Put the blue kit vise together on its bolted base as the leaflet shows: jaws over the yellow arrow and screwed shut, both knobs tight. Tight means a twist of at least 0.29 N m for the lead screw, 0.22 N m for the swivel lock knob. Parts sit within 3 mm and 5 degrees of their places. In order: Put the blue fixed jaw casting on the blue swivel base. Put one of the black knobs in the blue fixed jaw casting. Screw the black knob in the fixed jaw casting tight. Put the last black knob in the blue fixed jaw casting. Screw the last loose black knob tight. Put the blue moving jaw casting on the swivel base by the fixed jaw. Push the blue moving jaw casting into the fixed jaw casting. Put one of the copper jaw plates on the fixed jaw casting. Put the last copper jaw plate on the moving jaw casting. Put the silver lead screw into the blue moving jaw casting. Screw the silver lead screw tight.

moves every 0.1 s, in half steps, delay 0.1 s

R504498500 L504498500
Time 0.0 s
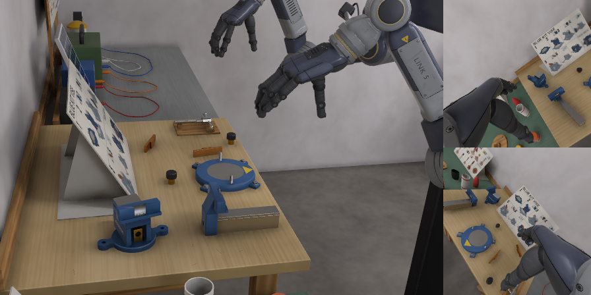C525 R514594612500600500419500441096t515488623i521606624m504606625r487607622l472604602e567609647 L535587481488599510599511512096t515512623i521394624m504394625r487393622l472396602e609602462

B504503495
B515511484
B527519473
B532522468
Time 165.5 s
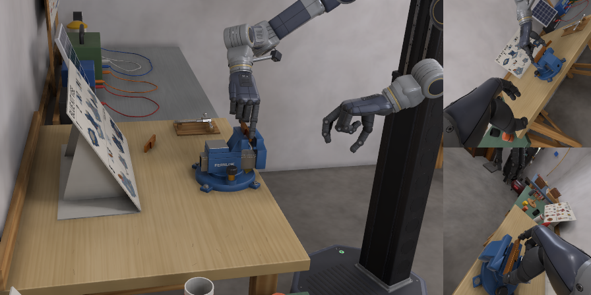C525 R521636578495600499521500402059t515498625i516600626m506545563r490543556l478541551e536601676 L574626534468594489594530482048t515484624i523421625m506422625r490459566l478461559e692591540

hold
hold
Rt501513501i500493501
Rt501512500
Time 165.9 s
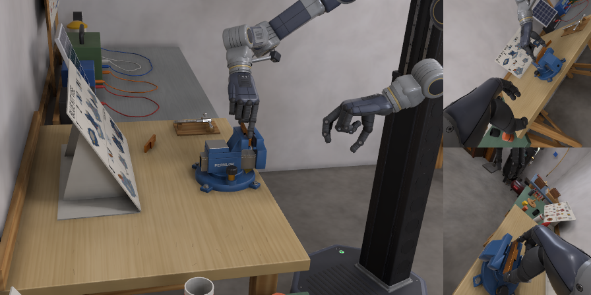C525 R521637578495600498521499402051t514502625i515590628m506545563r490543556l478541551e537602676 L574625534468594489594530482048t515484624i523421625m506422625r490459566l478461559e691591540

R502510498
R502518498
R504524500i500498500
R502528502i500498500
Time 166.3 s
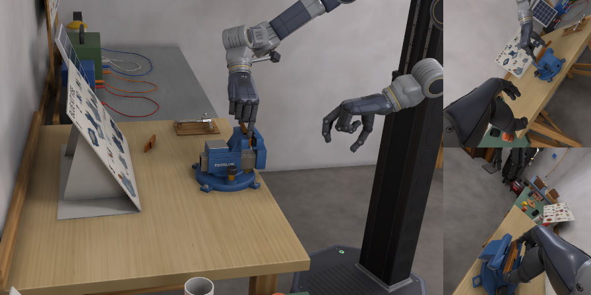C525 R521637578495600497521498402050t515501625i515587628m506545563r490543556l478541551e537602676 L574625534468594489594530482048t515484624i523421625m506422625r490459566l478461559e691591540

R502528500t501513501
R502528500
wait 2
R502522502
R502514504t501507501i500503499m500500503r500499502l500500501
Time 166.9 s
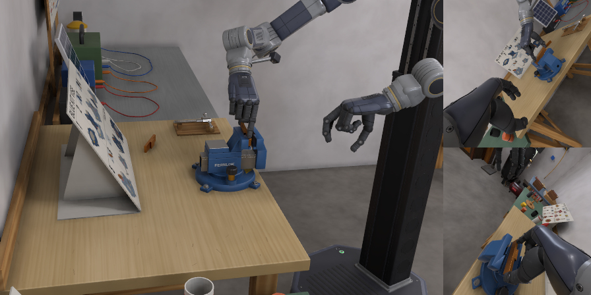C525 R521637578495600495521496402050t514501625i515587628m506545563r490543556l478541551e537603677 L574625534468594488594530482048t515484624i523421625m506422625r490459566l478461559e691591540

R500508504t501495501i501512498m500499506r500499504l501498505
R500502504t501487498i501517496m500499510r500496507
R502498504504500500500t500486497i500518495m500499508r500498507l501498506
R504490504t500492498i500513496m500500506r500499505
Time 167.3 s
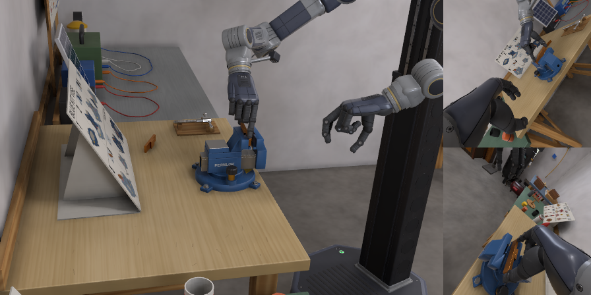C525 R521637578495600497521498402059t515496625i515596627m506544569r490541560l479540555e537602676 L574626533468594489594530482048t515484624i523421625m506422625r490459566l478461559e691591540

R504476504i500507498r500501503l500500503
R502470502i500502499m500500501r500500502
R502478500
hold
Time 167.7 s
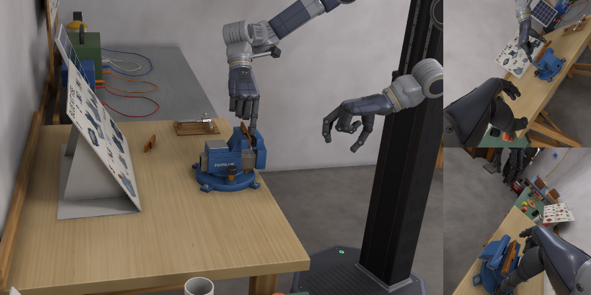C525 R521633578495600498521499402072t515488623i515607623m506544574r490540566l479539559e536601676 L574625534468594489594530482048t515484624i523421625m506422625r490459566l478461559e692591540

hold
hold
hold
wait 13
R504500488
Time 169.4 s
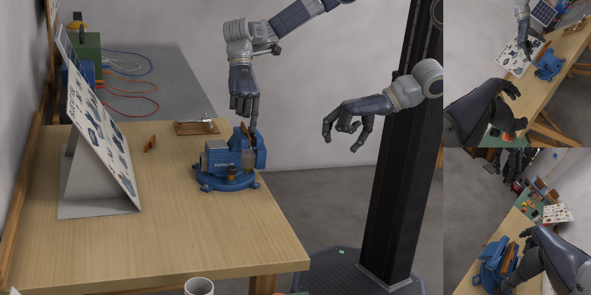C525 R521632578495600498521500402072t515488623i515606623m506543574r490540566l479539559e536600676 L574626534468594489594530482048t515484624i523421625m506422625r490459566l478461559e692591540

R506500474
R506502472
R506506478
R504510490
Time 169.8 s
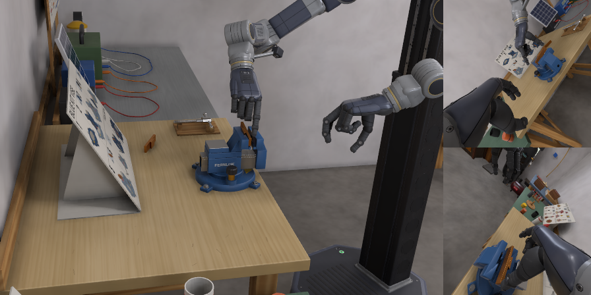C525 R522633573495600499521500402072t515488623i515606623m506543574r490540566l479539559e536599672 L574626533468594489594530482048t515484624i523421625m506422625r490459566l478461559e692591540

R502512498
R502514502
R502514500
R502512496
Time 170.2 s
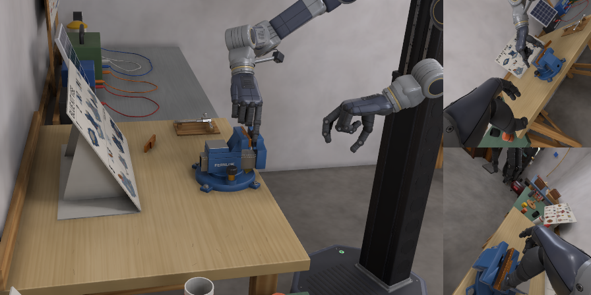C525 R522636572495600499521500402072t515488623i515606623m506543574r490540566l479539559e537600670 L574626534468594489594530482048t515484624i523421625m506422625r490459566l478461559e692591540

R504510492
hold
hold
hold
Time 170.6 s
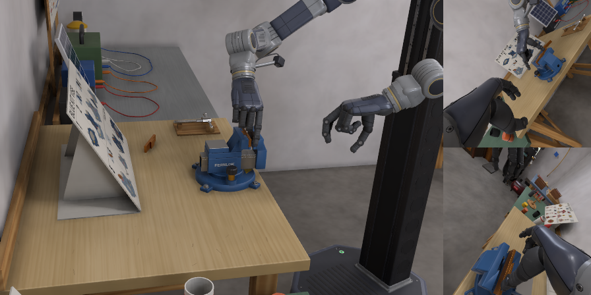C525 R523638570495600499521500402072t515488623i515606623m506543574r490540566l479539559e537600669 L574626533468594489594530482048t515484624i523421625m506422625r490459566l478461559e692591540

hold
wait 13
R500484502
R500468502e488482498
R502460502
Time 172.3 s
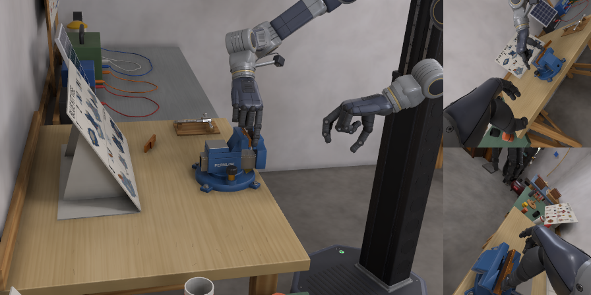C525 R523637570495600498521500402072t515488623i515606623m506543574r490540566l479539559e537600669 L574626533468594489594530482048t515484624i523421625m506422625r490459566l478461559e692591540

R502462504
R502474502
hold
hold
